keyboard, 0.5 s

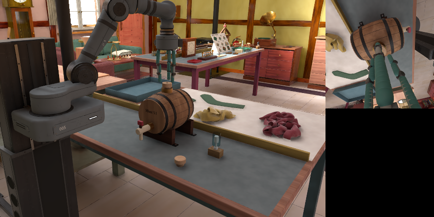R 20 298 1303, 1 100 -1, -25 -1 -97, 53. Base. Camera 1382, 0 32 95, 100 0 0

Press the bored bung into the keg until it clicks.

> x33
